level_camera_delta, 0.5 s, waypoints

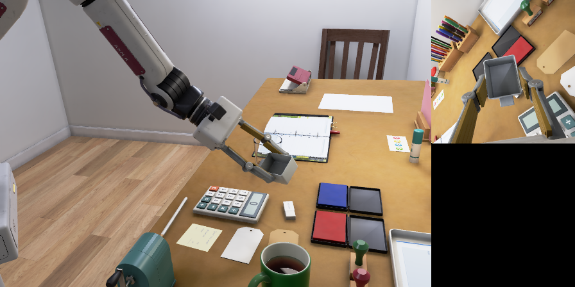R 100 380 727, 77 61 -20, -56 50 -66, 52. Camera 519, -3 41 91, 100 6 0

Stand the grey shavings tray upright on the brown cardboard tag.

R500560410457450536497
